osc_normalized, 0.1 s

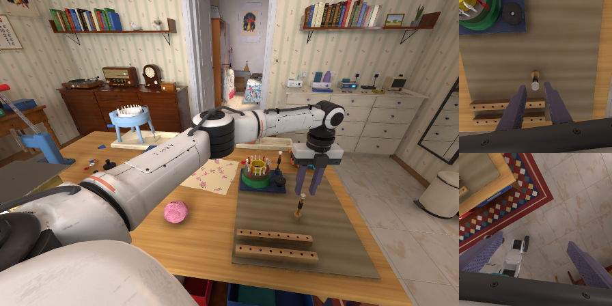R 432 -251 384, 0 0 -100, 0 -100 0, 128. L 623 211 152, 0 0 -100, 71 -70 0, 36. Base. Head 46 32. Camera 132 64 571, 59 61 -52, 72 -70 0

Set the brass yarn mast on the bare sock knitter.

[0.000, 0.000, 0.000, 0.000, 0.000, 0.000, -1.00, 0.001, -0.001, -0.062, 0.000, 0.000, 0.000, 0.44, 0.000, 0.000, 0.000, 0.000, 0.000]
